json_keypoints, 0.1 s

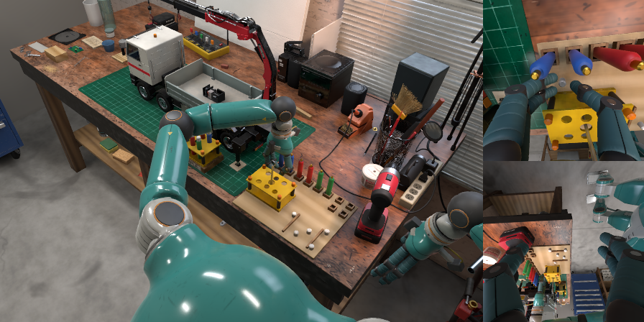R 360 -191 989, 4 33 -94, -99 12 0, 110, tips 0 -64 146, 12 63 147, -12 63 147. L 566 223 864, 0 0 -100, -27 -96 0, 19, tips 0 19 146, 12 -17 146, -12 -17 146. Base. Camera -227 -184 1735, 60 41 -69, 57 -82 0
{"right": {"points": [355.3, -231.0, 1102.5, 424.8, -199.4, 989.5, 296.0, -183.3, 989.3], "thumb": [0.0, -63.8, 145.7], "index": [11.5, 63.1, 146.8], "middle": [-11.5, 63.1, 146.8]}, "left": {"points": [566.1, 222.7, 984.2, 561.0, 204.1, 864.2, 571.5, 241.3, 864.2], "thumb": [0.0, 18.8, 145.9], "index": [11.5, -16.9, 146.3], "middle": [-11.5, -17.1, 146.4]}, "base": [0.0, 0.0, 0.000]}

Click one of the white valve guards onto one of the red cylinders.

{"right": {"points": [355.5, -231.1, 1102.7, 425.0, -199.5, 989.6, 296.1, -183.4, 989.4], "thumb": [0.0, -64.0, 145.7], "index": [11.5, 62.6, 147.2], "middle": [-11.5, 62.6, 147.2]}, "left": {"points": [566.8, 223.5, 979.6, 561.7, 204.9, 859.6, 572.1, 242.1, 859.6], "thumb": [0.0, 18.8, 145.5], "index": [11.5, -16.1, 146.3], "middle": [-11.5, -16.3, 146.3]}}
